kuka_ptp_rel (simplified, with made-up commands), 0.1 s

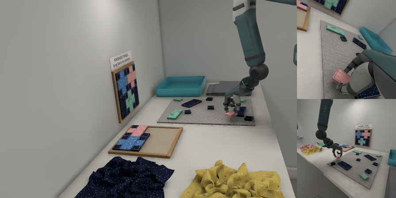R joints 52 62 135 -54 11, 304 -278 52, 11 6 -99, 48 -88 0, 19, tips 15 23 124, 15 70 125, 7 43 72. Torso joints 796. Base. Camera 685 837 518, 0 -95 -30, -99 3 -10

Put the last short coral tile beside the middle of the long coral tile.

PTP_REL {A1 -2.43, A2 -0.94, A3 -1.85, A4 3.21, A5 -0.73}
GRIP(15.6)
